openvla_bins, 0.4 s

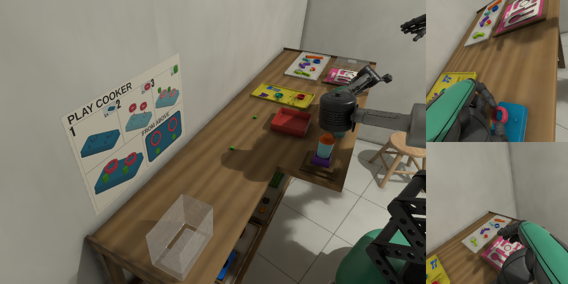R 770 -428 1150, -75 44 49, 9 -67 74, 96, tips 15 -12 123, 21 106 124, 4 106 125, -13 107 122, -28 104 102. L 541 -135 1233, 1 81 59, 22 58 -79, 14, tips 17 -26 107, 17 -66 108, 7 -45 63, -10 -42 56, -22 -42 50. Base. Camera 650, 0 -80 -60

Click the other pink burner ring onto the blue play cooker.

128 128 128 128 128 128 255 128 128 128 128 128 128 128 128 128 128 128 128 128 128 128 129 127 127 128 128 128 0 128 128 128 128 128 128 128 128 128 128 128 128 128 128 128 128 128 128
